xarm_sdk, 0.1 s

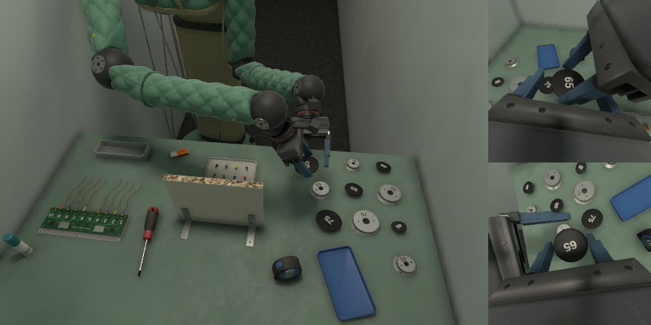R 575 562 166, -8 51 -86, 99 15 0, 64. L 571 560 163, 88 16 -44, 9 -98 -16, 93. Camera 1135 583 843, -59 -21 -78, -28 96 -5
right.set_servo_cartesian([575.0, 562.3, 165.9, -179.9, -30.9, 98.6])
right.set_gripper_position(492)
left.set_servo_cartesian([570.7, 559.5, 162.7, -160.4, -62.0, -12.0])
left.set_gripper_position(715)

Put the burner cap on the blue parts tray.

right.set_servo_cartesian([575.1, 561.7, 165.9, -179.9, -30.9, 98.6])
right.set_gripper_position(416)
left.set_servo_cartesian([570.6, 558.9, 162.9, -160.4, -62.0, -12.0])
left.set_gripper_position(406)
